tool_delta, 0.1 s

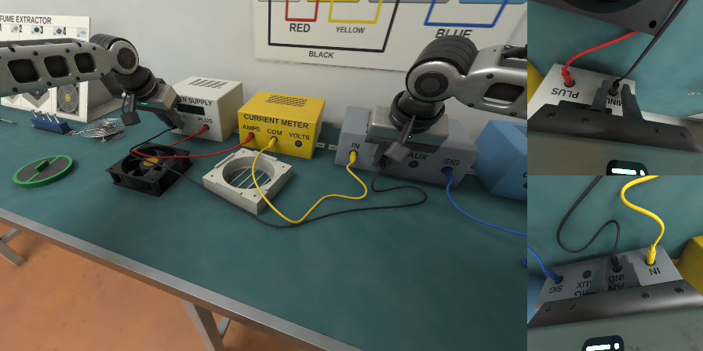R 251 269 381, 13 93 35, -94 0 34, 24. L -236 268 551, 17 87 47, -94 0 34, 24. Base. Head 6 39. Camera 318, 0 63 78, 100 0 0

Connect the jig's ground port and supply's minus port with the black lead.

R499500498500500500500 L498500497500500500500
